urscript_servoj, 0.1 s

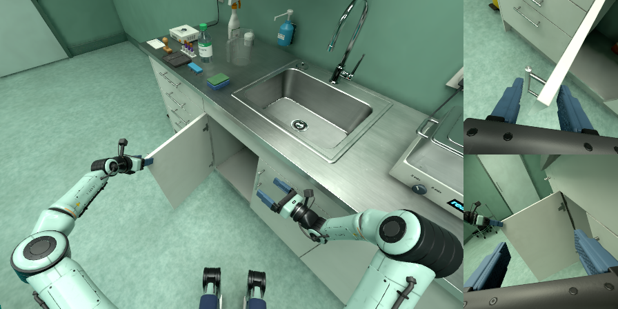R joints 18 30 0 125 111 68 16, 398 -113 780, 69 72 -8, 69 -68 -25, 94. L joints 62 54 68 70 127 -30 -21, 535 445 723, 69 -14 -71, -19 -98 0, 51. Torso joints 172. Camera 36 5 1448, 61 4 -79, 7 -100 0
servoj([0.3082, 0.5301, 0.0069, 2.1760, 1.9306, 1.1933, 0.2863]) # right
rq_move(0) # right
servoj([1.0851, 0.9420, 1.1826, 1.2187, 2.2084, -0.5278, -0.3643]) # left
rq_move(118) # left
set_torso([0.172])

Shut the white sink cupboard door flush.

servoj([0.9847, 1.0169, 1.1709, 0.9980, 2.1993, -0.5600, -0.3937]) # left
